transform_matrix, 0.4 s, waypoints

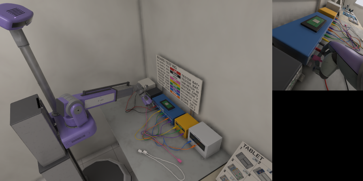R 715 78 28, 32 10 -94, -2 -99 -11, 0, tips 17 35 104, 19 60 104, 7 33 70, -8 29 63, -17 31 56. Base. Camera 27 -977 1098, 38 73 -57, 84 -53 -12
matrix: 0.947 -0.017 0.322 0.715 -0.051 -0.994 0.095 0.078 0.318 -0.107 -0.942 0.028; gripper: 0.000; thumb: 0.017 0.035 0.104; index: 0.019 0.060 0.104; middle: 0.007 0.033 0.070; ring: -0.008 0.029 0.063; little: -0.017 0.031 0.056
base: 0.000 0.000 0.000

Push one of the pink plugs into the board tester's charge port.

matrix: 0.948 -0.019 0.318 0.719 -0.052 -0.994 0.095 0.079 0.314 -0.107 -0.943 0.028; thumb: 0.021 0.055 0.090; index: 0.023 0.042 0.091; little: -0.017 0.031 0.057
